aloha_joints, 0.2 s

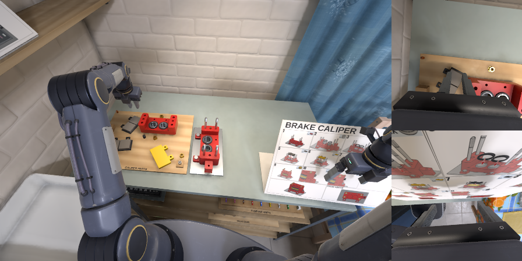R joints -23 20 -62 102 1 56 -42, 383 -418 962, 0 0 -100, 12 -99 0, 100. L joints 10 44 -19 62 -5 54 -14, 611 443 923, 22 8 -97, 14 -99 -5, 24. Torso joints 492. Base. Head 12 50. Camera 48 16 1501, 62 13 -77, 20 -98 0
[0.169, 0.764, -0.334, 1.085, -0.090, 0.947, -0.237, 0.22, -0.410, 0.351, -1.074, 1.773, 0.025, 0.985, -0.737, 0.91, 0.492, 0.000, 0.000, 0.000, 0.203, 0.878]

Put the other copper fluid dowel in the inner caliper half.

[0.274, 0.829, -0.338, 0.959, -0.037, 0.950, -0.204, 0.22, -0.410, 0.351, -1.074, 1.773, 0.024, 0.984, -0.736, 0.91, 0.492, 0.000, 0.000, 0.000, 0.203, 0.878]
